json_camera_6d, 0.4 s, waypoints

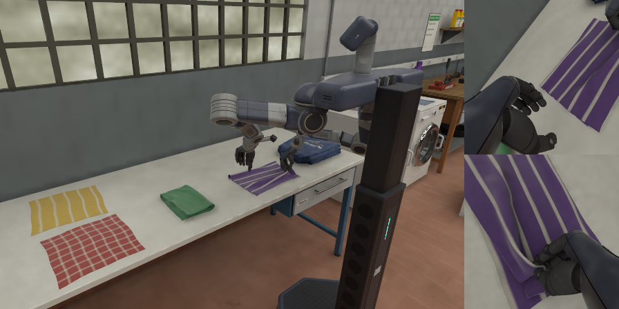R 317 93 1767, 20 97 13, -92 14 37, 0, tips 17 48 121, 25 56 126, 3 52 124, -13 49 121, -28 51 109. L 75 54 1509, -1 91 42, 23 42 -88, 44, tips 15 -17 124, 21 -76 125, 4 -76 125, -12 -77 122, -28 -78 109. Base. Camera 1611, 0 -92 -40
{"right": {"position": [0.317, 0.093, 1.767], "rotation": [-0.343, 0.196, -0.919, -0.918, 0.140, 0.372], "gripper": 0.000, "thumb": [0.017, 0.048, 0.121], "index": [0.025, 0.056, 0.126], "middle": [0.003, 0.052, 0.124], "ring": [-0.013, 0.049, 0.121], "little": [-0.028, 0.051, 0.109]}, "left": {"position": [0.075, 0.054, 1.509], "rotation": [0.972, -0.087, 0.218, 0.234, 0.416, -0.879], "gripper": 0.044, "thumb": [0.015, -0.017, 0.124], "index": [0.021, -0.076, 0.125], "middle": [0.004, -0.076, 0.125], "ring": [-0.012, -0.077, 0.122], "little": [-0.028, -0.078, 0.109]}, "base": [0.000, 0.000, 0.000]}

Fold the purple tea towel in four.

{"right": {"position": [0.320, 0.095, 1.767], "rotation": [-0.408, 0.251, -0.878, -0.901, 0.046, 0.431], "gripper": 0.015, "thumb": [0.015, 0.029, 0.125], "index": [0.021, 0.062, 0.125], "middle": [0.004, 0.063, 0.126], "ring": [-0.013, 0.061, 0.121], "little": [-0.028, 0.064, 0.109]}, "left": {"position": [0.075, 0.054, 1.509], "rotation": [0.972, -0.087, 0.218, 0.234, 0.416, -0.879], "gripper": 0.044, "thumb": [0.015, -0.017, 0.124], "index": [0.021, -0.076, 0.125], "middle": [0.004, -0.076, 0.125], "ring": [-0.012, -0.077, 0.122], "little": [-0.028, -0.079, 0.109]}, "base": [0.000, 0.000, 0.000]}
